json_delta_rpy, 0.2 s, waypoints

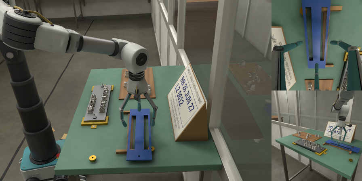R 542 -483 51, 1 6 -100, -72 69 4, 115, tips 0 -64 200, 55 32 200, -55 32 200. Base. Camera 382 -1311 680, 16 85 -50, 98 -21 -5

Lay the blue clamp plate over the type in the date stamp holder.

{"arm": {"position": {"x": 0.8, "y": -0.5, "z": -7.7}, "rotation": {"roll": -0.4, "pitch": -0.2, "yaw": 0.5}, "thumb": {"thumb_x": 0.0, "thumb_y": -0.2, "thumb_z": 0.0}, "index": {"index_x": 0.4, "index_y": 0.1, "index_z": 0.0}, "middle": {"middle_x": -0.4, "middle_y": 0.1, "middle_z": 0.0}}}
